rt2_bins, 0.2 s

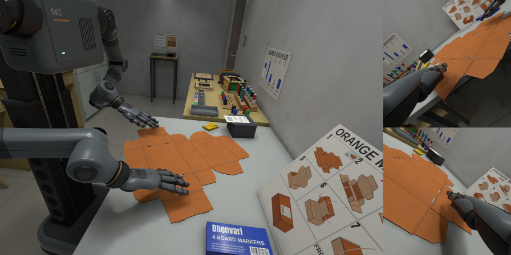R 491 -250 807, 13 8 -99, 83 54 16, 28, tips 58 103 74, 33 143 97, 6 153 101, -22 142 100. L 264 97 806, 14 1 -99, -98 -16 -14, 28, tips 58 -103 74, 33 -143 97, 6 -151 104, -22 -144 97. Base. Camera 651 -603 1249, -15 87 -47, 97 21 8

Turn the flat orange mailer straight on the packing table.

0 144 109 124 127 127 135 180 128 128 128 128 128 128 128 128 128 128 128 128 125 129 116 129 128 132 179 128 128 128 128 128 128 128 129 129 128 128 128 128 128 128
